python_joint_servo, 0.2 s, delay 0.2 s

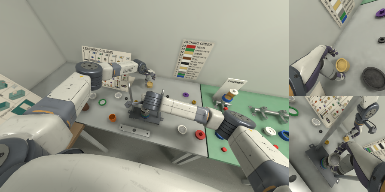R joints 59 11 -83 106 26 -85 67, 461 103 113, 0 -2 -100, 92 39 0, 47, tips 15 14 125, 24 77 125, 6 77 125, -10 42 56, -22 42 51. L joints 77 20 -103 47 94 -32 -1, 746 136 62, 0 0 -100, -88 48 0, 76, tips 15 -1 124, 24 -92 125, 6 -92 125, -10 -41 66, -21 -39 60. Torso joints 724. Base. Head 15 51. Camera 124 19 650, 61 16 -78, 26 -97 0
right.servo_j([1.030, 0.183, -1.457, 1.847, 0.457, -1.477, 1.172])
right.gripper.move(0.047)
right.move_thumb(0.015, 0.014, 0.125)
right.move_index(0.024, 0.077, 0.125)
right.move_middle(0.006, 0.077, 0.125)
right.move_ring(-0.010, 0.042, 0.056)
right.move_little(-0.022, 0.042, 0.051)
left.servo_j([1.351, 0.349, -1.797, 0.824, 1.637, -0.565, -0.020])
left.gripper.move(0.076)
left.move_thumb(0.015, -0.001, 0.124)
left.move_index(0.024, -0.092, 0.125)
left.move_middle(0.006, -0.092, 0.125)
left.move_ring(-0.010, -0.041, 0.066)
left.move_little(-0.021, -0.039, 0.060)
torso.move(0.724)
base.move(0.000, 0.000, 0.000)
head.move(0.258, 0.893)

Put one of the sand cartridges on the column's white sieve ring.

right.servo_j([1.012, 0.178, -1.479, 1.830, 0.429, -1.470, 1.175])
right.gripper.move(0.033)
right.move_thumb(0.018, 0.051, 0.114)
right.move_index(0.022, 0.058, 0.122)
right.move_middle(0.006, 0.058, 0.120)
right.move_ring(-0.011, 0.042, 0.057)
right.move_little(-0.021, 0.042, 0.051)
left.servo_j([1.298, 0.322, -1.772, 0.759, 1.648, -0.542, -0.076])
left.gripper.move(0.065)
left.move_thumb(0.015, -0.007, 0.124)
left.move_index(0.024, -0.087, 0.125)
left.move_middle(0.006, -0.087, 0.125)
left.move_little(-0.022, -0.039, 0.059)
